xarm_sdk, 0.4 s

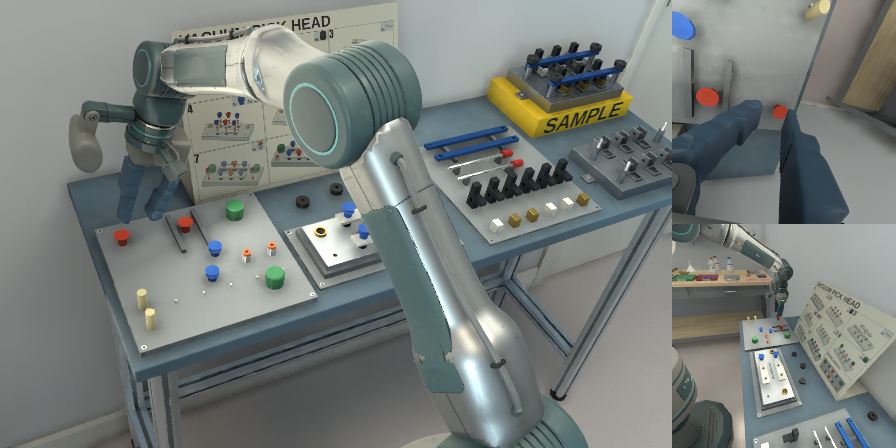R 670 202 73, 1 31 -95, 6 95 31, 29. Camera -151 403 824, 60 -44 -67, -51 -86 11
arm.set_servo_cartesian([669.9, 201.7, 72.7, 162.1, -0.3, 176.4])
arm.set_gripper_position(270)

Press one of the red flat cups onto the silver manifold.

arm.set_servo_cartesian([679.7, 222.1, 55.3, 161.8, 0.1, 176.5])
